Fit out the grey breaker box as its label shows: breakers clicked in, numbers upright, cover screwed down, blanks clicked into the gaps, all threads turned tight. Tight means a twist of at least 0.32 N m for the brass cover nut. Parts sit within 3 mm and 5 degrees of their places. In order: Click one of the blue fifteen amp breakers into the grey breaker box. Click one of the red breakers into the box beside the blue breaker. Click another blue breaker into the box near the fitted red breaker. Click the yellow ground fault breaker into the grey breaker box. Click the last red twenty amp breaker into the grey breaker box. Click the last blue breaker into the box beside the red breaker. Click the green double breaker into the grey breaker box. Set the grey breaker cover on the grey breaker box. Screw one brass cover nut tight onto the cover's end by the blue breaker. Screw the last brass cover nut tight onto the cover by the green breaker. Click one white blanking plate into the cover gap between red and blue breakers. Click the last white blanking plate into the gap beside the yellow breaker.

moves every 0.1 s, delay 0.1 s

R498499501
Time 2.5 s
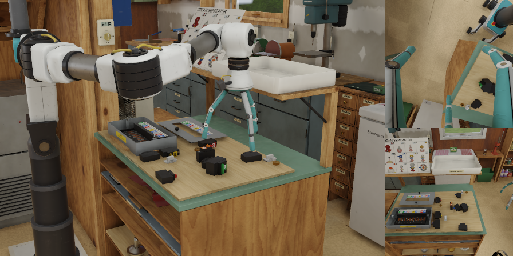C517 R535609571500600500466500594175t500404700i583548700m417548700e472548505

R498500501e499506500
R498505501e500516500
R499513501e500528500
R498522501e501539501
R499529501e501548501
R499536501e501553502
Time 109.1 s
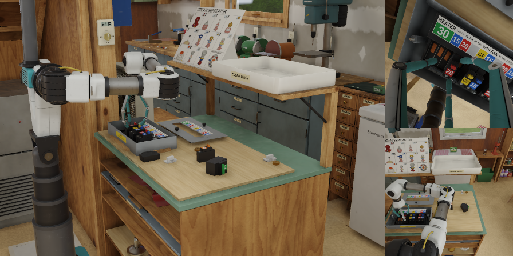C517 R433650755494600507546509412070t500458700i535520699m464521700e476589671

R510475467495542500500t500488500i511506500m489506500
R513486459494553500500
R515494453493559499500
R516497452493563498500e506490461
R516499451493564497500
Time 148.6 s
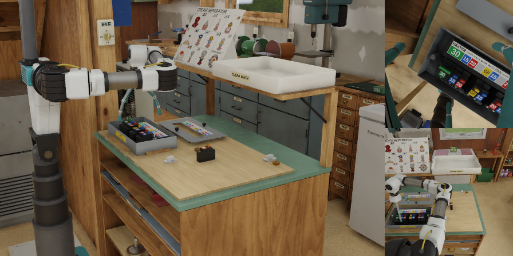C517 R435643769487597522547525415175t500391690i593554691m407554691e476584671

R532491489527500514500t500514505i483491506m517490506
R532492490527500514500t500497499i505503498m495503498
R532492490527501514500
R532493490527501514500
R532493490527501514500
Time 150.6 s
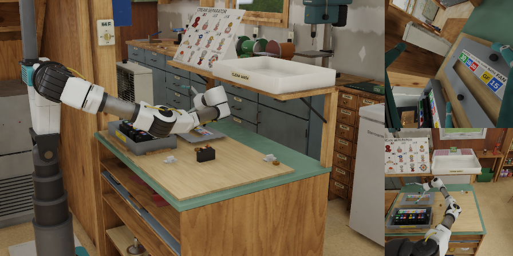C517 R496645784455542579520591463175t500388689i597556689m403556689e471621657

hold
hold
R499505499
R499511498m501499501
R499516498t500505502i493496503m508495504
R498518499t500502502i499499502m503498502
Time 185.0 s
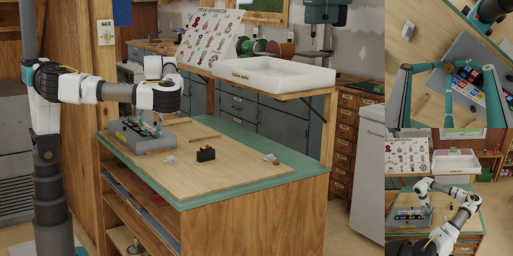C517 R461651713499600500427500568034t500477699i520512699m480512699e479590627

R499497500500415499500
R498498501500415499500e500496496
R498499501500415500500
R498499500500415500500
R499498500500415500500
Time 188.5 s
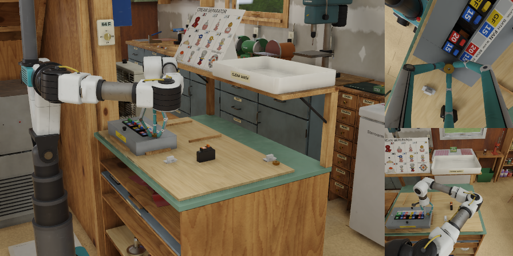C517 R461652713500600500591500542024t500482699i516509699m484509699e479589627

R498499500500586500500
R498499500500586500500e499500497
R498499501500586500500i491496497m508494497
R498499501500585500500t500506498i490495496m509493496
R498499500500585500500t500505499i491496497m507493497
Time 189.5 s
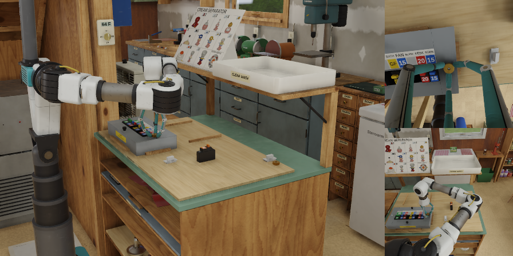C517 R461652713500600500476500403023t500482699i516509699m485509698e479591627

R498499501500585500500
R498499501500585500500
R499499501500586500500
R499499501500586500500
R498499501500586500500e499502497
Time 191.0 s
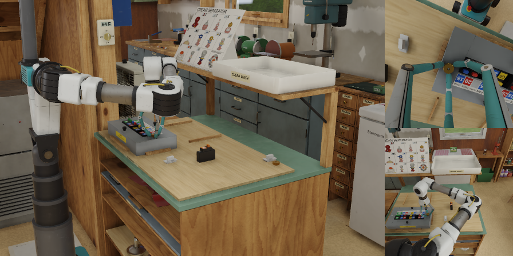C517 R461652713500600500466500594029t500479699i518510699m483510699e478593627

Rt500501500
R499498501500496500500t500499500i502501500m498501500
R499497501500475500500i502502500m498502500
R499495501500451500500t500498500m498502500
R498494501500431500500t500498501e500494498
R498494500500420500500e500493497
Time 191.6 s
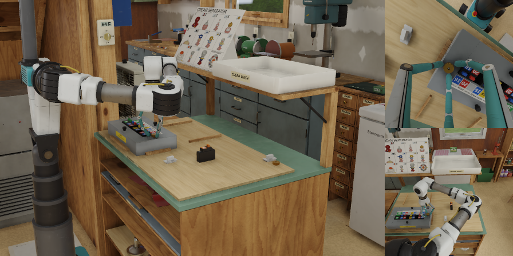C517 R461651713500600500434500575034t500477699i520512699m480512699e479592627

R498495500500416500500e500493496
R499497500500415500500
R499498500500415500500
R499499501500415500500
R498499501500415500500
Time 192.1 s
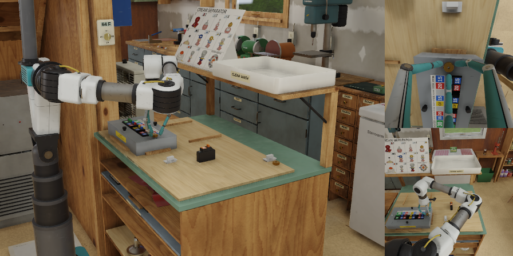C517 R461650713500600500403499475034t500476700i520512699m480512699e479590627

R498499501501415500500
R498499500501414500500
R499499500501414500500
R499499500500414499500e500496496
R499499500500415499500
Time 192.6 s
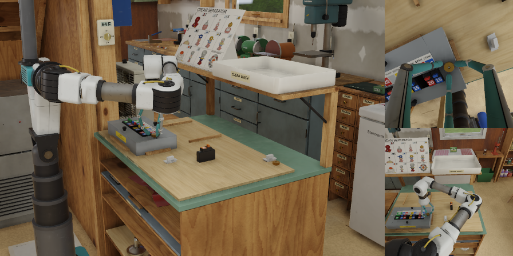C517 R461650713500600500481500402034t500476700i520512699m480512699e479590627

R499499501500415499500
R498498501500415500500
R498498501500414500500
R498498500500414500500
R499499500500414500500
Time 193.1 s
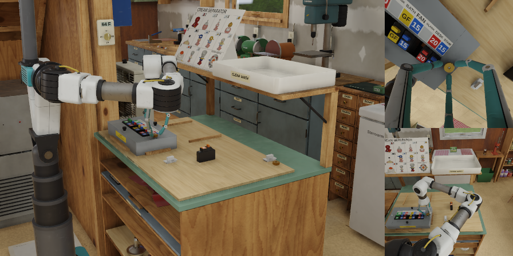C517 R461650713500600500573500431034t500476700i520512699m480512699e479589627

R499499500500415500500e499497496
R499501500500415500500
R499502501500415500500
R498504501500415500500
R498505501500414500500t500503500i499499501m501499501
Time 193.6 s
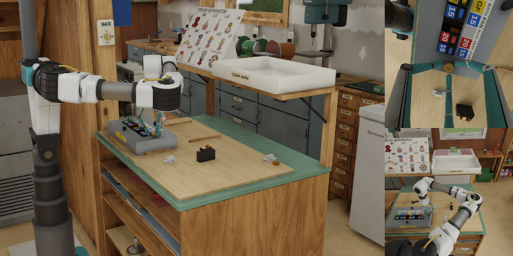C517 R461651713500600500589500546034t500476700i520512699m480512699e479589627

R499503501500414500500t500508500i494496501m506496501
R499501500500418500500t500503500i499499500m501499500
R499500500500440500500t500505499i493496498m507496498
R499499500500464500500t500509497i489494496m512494496
Rt500511496i487492495m514492495
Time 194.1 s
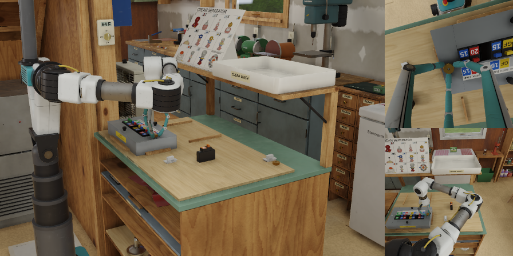C517 R461652713500600500516500599023t500482699i515509699m484508699e479590626

Rm513494495
hold
hold
R498499501500525499500e500497498
R498499501500550499500
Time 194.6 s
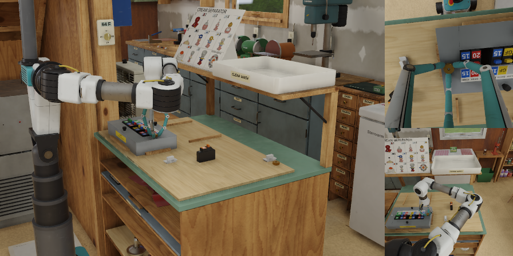C517 R461652713500600500514500599022t500483699i515509699m484509699e479589626

R498499501500571500500
R498498501500580500500t500506499i492496498m507495498
R498498501500584500500
R498499501500585500500
R498499501500586500500i491496497m508494497e499502499
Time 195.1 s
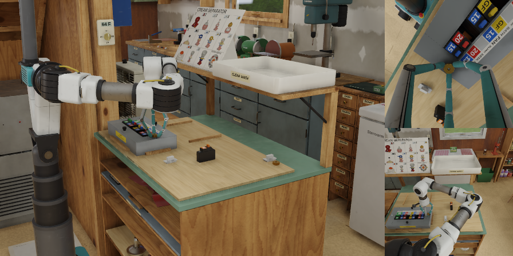C517 R461652713500600500586500551023t500482699i516508699m484510699e479589627

R499499501500585500500
R499499501500586500500
R499499501500585500500
R498499501500586500500e500501496
R498499500500586500500
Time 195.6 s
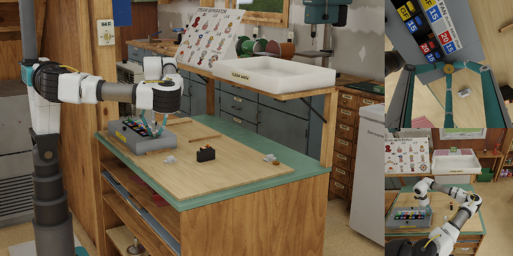C517 R461652713500600500577500436023t500483699i515509699m484509699e479591627

R498499500500586500500
R498499500500585500500
R498499501500585500500
R498499501500585500500m507493497
R498499501500586500500
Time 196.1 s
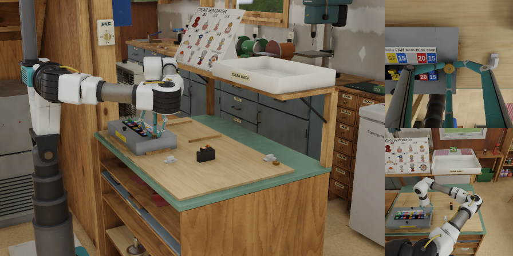C517 R461652713500600500476500403023t500483699i516509699m485509699e479591627

R498499501500586500500t500506498i489496496e499501498
R498499501499586500500t500507498i487495496m509492497
R498499501499585500500t500509497i486494495m510491496
R498499501500585500500
R498499501500586500500i486494495
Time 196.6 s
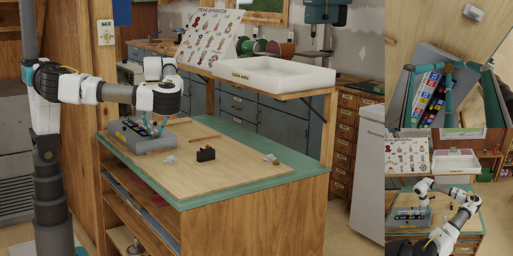C517 R461652713500600500402500479023t500482699i516508699m485508699e479592627

R498499501500586500500
R498499501500586500500
R499499501500585500500e499502497
R499498501500581500500t500508498i490496497m508495497
R499498501500561500500t500503499i497499499m503498499
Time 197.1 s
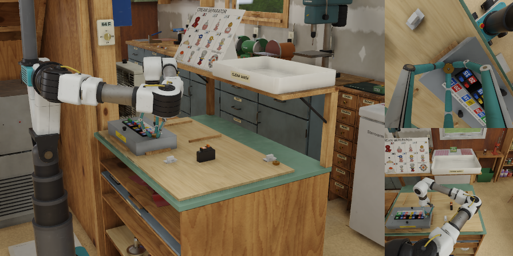C517 R461652713500600500430500572023t500482699i515508698m484508699e478594627

R499498501500537500500t500499500i501500500m500501500
Rt500499500i501501500m499500500
Rt500498500i501501500m498500500
R498499500t500498500i502502500m498501500
Rt500498500m498501500
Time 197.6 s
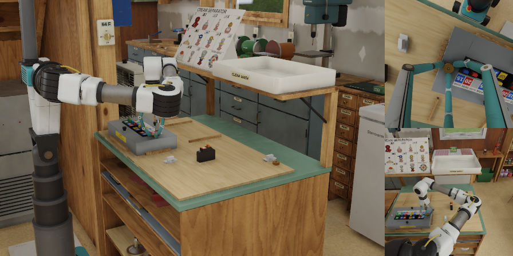C517 R461652713500600500466500594029t500478699i518510699m482509699e478594627

Rm498502500
Rt500499500i501501500
R499499500500496500500t500499500i501501500m499502500
R499497500500475500500
R499495500500451500500
R499494501500431500500
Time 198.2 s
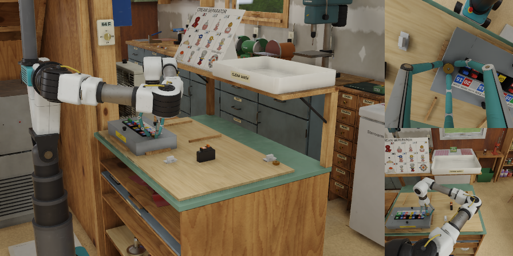C517 R461652713500600500449500586034t500477699i520511699m480512699e478594627

R499494501500421500500
R498495501500417500500i501501500
R498497500500415500500e500494497
R498498500500414500500
R498499500500414499500
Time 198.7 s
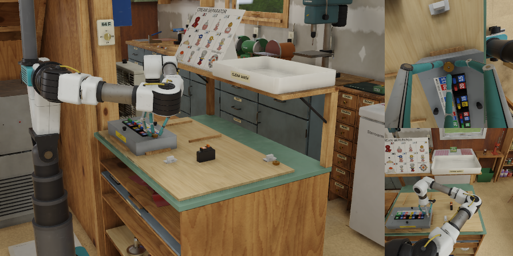C517 R461650713499600500400499509034t500477699i521512699m480512699e479593628

R499499501500414499500
R499499501501415500500
R499498501500415500500
R499499500500415500500
R499499500500415500500
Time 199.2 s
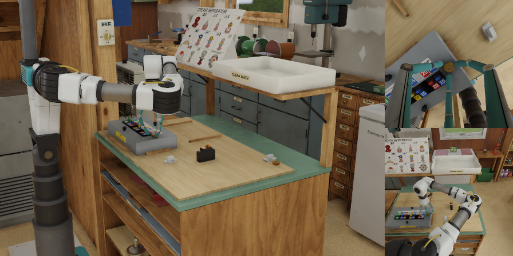C517 R461650713500600500459500409034t500477699i521512699m480512699e479591627

R498499500500414500500
R498499501500414500500e500496496
R498499501500414500500
R499499501500415500500
R499499500500415500500
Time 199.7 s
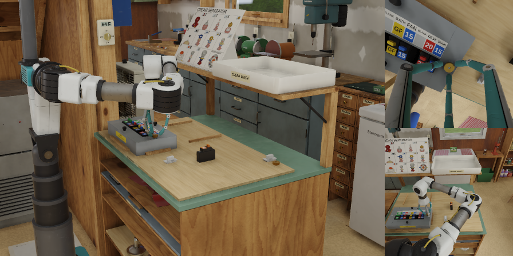C517 R461650713500600500556500417034t500477699i521512699m480512699e479590627

R499499500500415500500
R499499500500414500500
R498500500500414500500
R498502501500414500500
R498503500500415500500e499498496
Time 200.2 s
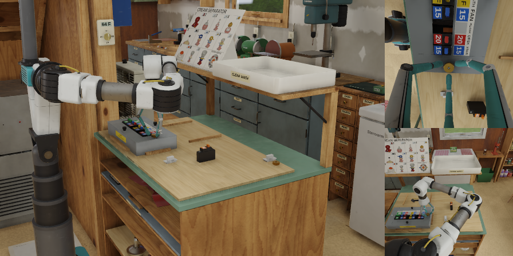C517 R461651713500600500597500525034t500477699i521512699m480512699e479590627

R499504501500415500500t500502500i499499500m502499500
R499503500500415500500t500508500i494497500m506496500
R499502501500419500500t500510500i491495500m509495500
R499500500500439500500t500505500i492495500m504498500
Rt500502498i499499499m504499498
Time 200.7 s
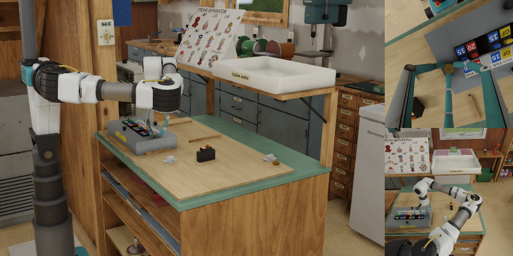C517 R461652713500600500533500595024t500482700i516509699m483509700e479590627

R499500501500484500500t500507497i494496497m510496496
Rt500509497i491495496m512494496
Rt500507498i493496497m509496497
hold
R498499501500503500500i494496498
R498499501500522500500
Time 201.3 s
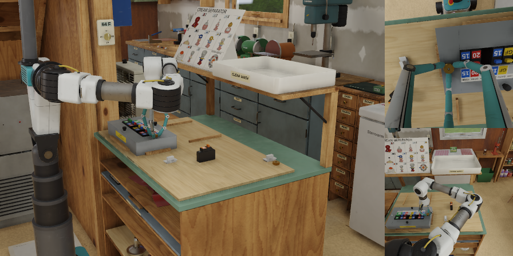C517 R461652713500600500511500599023t500482699i515509698m484509699e479590626

R498499501500543500500
R498499501500561500500
R498499501500570500500t500508498i491497498m509493497e500499497
R498499501500573500500t500509497i490496497m510492496
R498499501500575500500t500510497i488496496m512491496
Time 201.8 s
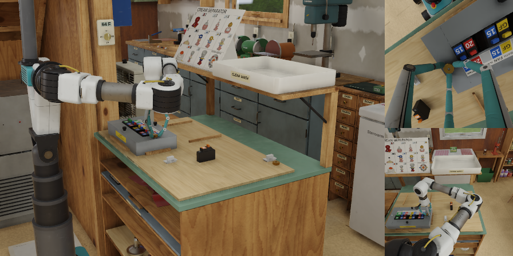C517 R461652713500600500567500575023t500483699i516508699m485509699e479590627

R499499501500575500500
R499499501500576500500i489495496
R499499501500576500500t500506498i493497498m508494497
R499499501500576500500
R499499501500575500500
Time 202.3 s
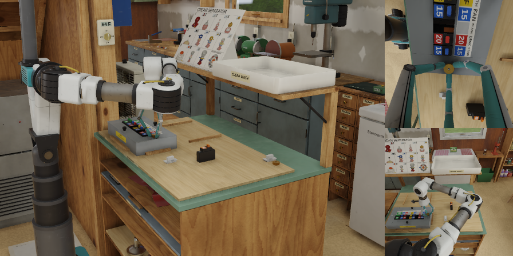C517 R461652713500600500599500485023t500483699i515509699m484509699e479591627

R499499500500575500500
R499499500500575500500
R498499500500574500500e499500497
R498499500500565500500
R498499500500554500500
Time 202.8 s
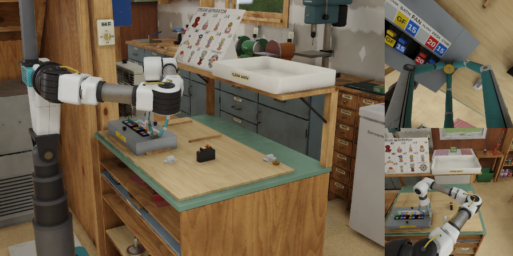C517 R461652713500600500543500410023t500483699i516509699m484509699e479592627

R498499500500545500500
R498499501500540500500
R498499501499539500500
R498499501499538500500
R498498500500538500500i491498497m507493497
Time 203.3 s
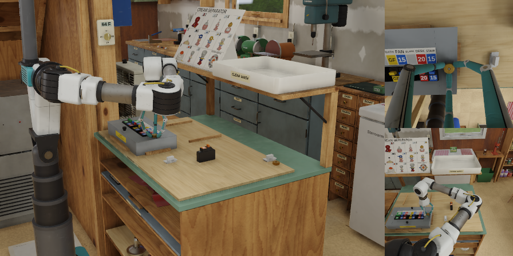C517 R461652713500600500490500401023t500483699i516509699m485510699e479592627

R499498500500538500500
R499498500500538500500
R498499500500538500500
R498499501500538500500
R498499500500537500500t500508498i488498497m508490497
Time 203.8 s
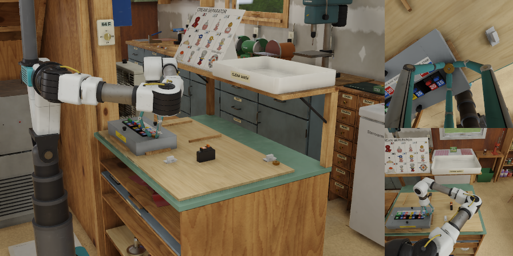C517 R461652713500600500443500418023t500483699i516508699m485510699e479593627

R498498500500531500500t500509498i486498496m509489496
R498499500500500500500i485499496m509488496
Rt500510497m508488496
hold
hold
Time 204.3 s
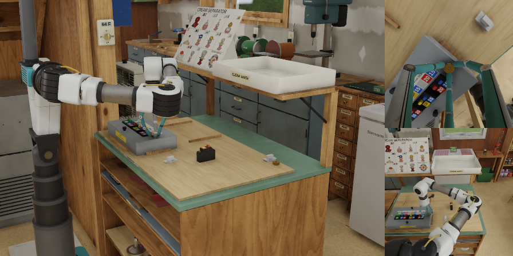C517 R461652713500600500425500434023t500482699i516508699m486509699e478593627

hold
Rt500509497i487498496m509490496
R498498501t500504499i494499498m504495498
Rt500499500i501500500m500501500
R498497501i501501500m499500500
R499497501500497499500t500499500i501501500m498500500
R499496501500481499500t500498500i501501500m498501500
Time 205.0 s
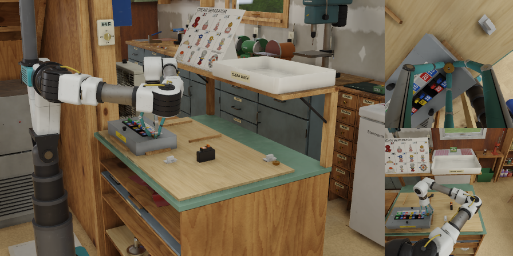C517 R461652713500600500428500430026t500481699i518509699m484509699e478593627

R499496500500462499500t500497500i502502500m497502500
R499498500500446500500
R498500500500441500500t500500501i500501500m500500501
R498501500500455500500t500506499i493496499m507496499
R498502501500472500500t500501500i499500501m501500500
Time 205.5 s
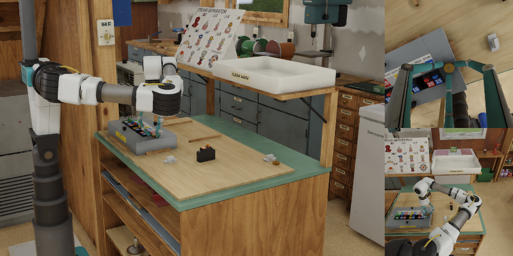C517 R461651713500600500466500406032t500478699i520511699m481511699e479593627

R498501501t500505500i497499501m504498500
R498500501500496500500t500506499i493496498m507496498
Rt500517494i479487491m521488491
R498499500500501500500t500526489i466480483m533481483
R498499500500508499500t500528488i465479482m535480482
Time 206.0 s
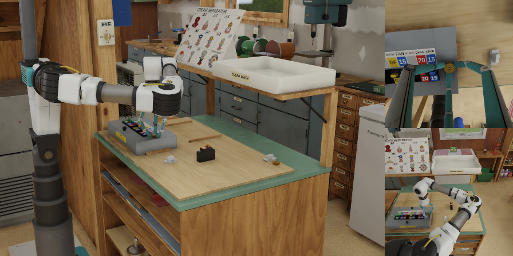C517 R461652713500600500490500401023t500483699i516510699m485508699e479593627

R498499500500515499500t500527489
R498499500500521500500t500526489
R498499500500524500500
R499499500500525500500i463481482
R499498500500526500500m532478483
